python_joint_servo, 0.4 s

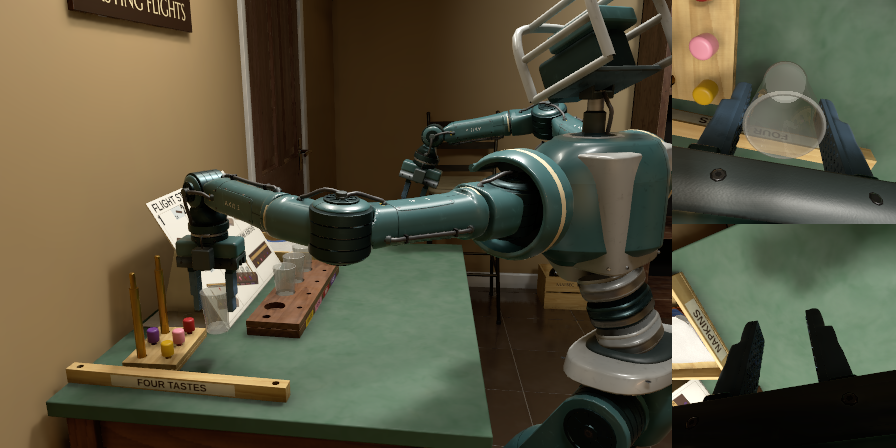R joints 111 27 -118 69 -65 63 -90, 623 -160 138, 24 18 -95, -78 -54 -30, 35. L joints 99 83 -94 78 90 -94 -55, 407 581 109, 1 0 -100, -77 -64 -1, 52. Torso joints 360. Base. Camera -461 1009 488, 75 -62 -25, -64 -77 -3
right.servo_j([1.936, 0.472, -2.064, 1.200, -1.136, 1.098, -1.571])
right.gripper.move(0.035)
left.servo_j([1.729, 1.444, -1.648, 1.353, 1.576, -1.641, -0.968])
left.gripper.move(0.052)
torso.move(0.360)
base.move(0.000, 0.000, 0.000)

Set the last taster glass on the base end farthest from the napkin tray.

right.servo_j([1.936, 0.473, -2.064, 1.201, -1.136, 1.097, -1.570])
left.servo_j([1.829, 1.343, -1.753, 1.483, 1.624, -1.641, -0.739])
left.gripper.move(0.050)
